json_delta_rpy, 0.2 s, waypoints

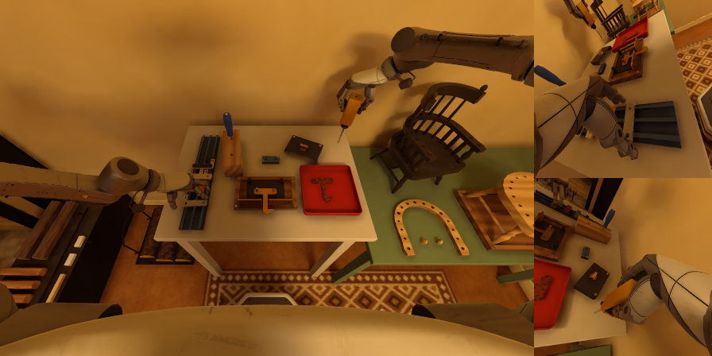R 739 -290 223, 4 -2 -100, 43 90 0, 36, tips 14 23 134, 25 75 136, 6 75 135, -11 75 131. L 476 262 46, 0 -3 -100, -49 87 -2, 94, tips 9 6 134, 25 -101 138, 7 -108 136, -11 -43 72. Base. Head 0 55. Camera 129 0 680, 57 0 -82, 0 -100 0

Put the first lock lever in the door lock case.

{"right": {"position": {"x": -0.3, "y": -0.1, "z": 1.2}, "rotation": {"roll": 0.1, "pitch": 0.0, "yaw": 0.0}, "grip": 0.20, "thumb": {"thumb_x": 4.0, "thumb_y": 39.0, "thumb_z": -14.0}, "index": {"index_x": -2.7, "index_y": -22.8, "index_z": -7.9}, "middle": {"middle_x": -0.2, "middle_y": -12.1, "middle_z": -4.0}, "ring": {"ring_x": 0.2, "ring_y": -5.0, "ring_z": -1.4}}, "left": {"position": {"x": 0.9, "y": -0.9, "z": -0.3}, "rotation": {"roll": 0.0, "pitch": -0.4, "yaw": -9.5}, "grip": 0.90, "thumb": {"thumb_x": 0.3, "thumb_y": -0.7, "thumb_z": 0.2}, "index": {"index_x": 0.0, "index_y": -3.0, "index_z": -1.0}, "middle": {"middle_x": 0.0, "middle_y": 0.0, "middle_z": 0.2}, "ring": {"ring_x": 0.0, "ring_y": 0.0, "ring_z": 0.1}}, "base": {"forward": 0.0, "left": -0.1, "turn_left": 0.0}}
